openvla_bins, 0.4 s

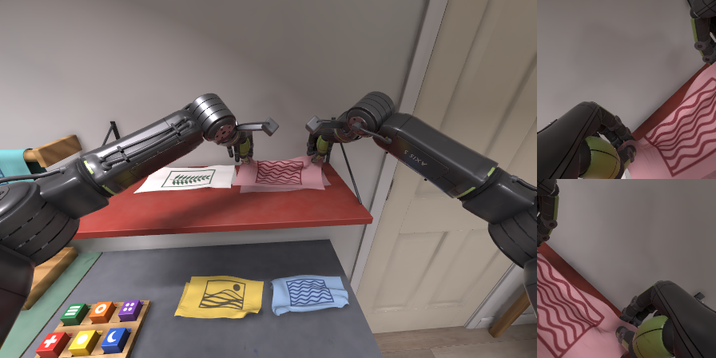R 131 -57 603, -9 70 71, -26 -71 66, 0, tips 17 45 121, 21 60 126, 4 57 125, -13 51 121, -28 53 110. L -61 -50 589, 5 69 73, -14 72 -67, 0, tips 18 -48 120, 21 -62 126, 4 -56 124, -12 -53 122, -28 -55 109. Base. Head -4 28. Camera 641, 0 -88 -47

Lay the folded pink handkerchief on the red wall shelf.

127 130 140 126 128 128 0 128 128 128 128 128 128 128 128 128 128 128 128 128 128 128 128 130 139 127 128 128 0 128 128 128 128 128 128 128 128 128 128 128 128 128 128 128 128 128 128 128 128
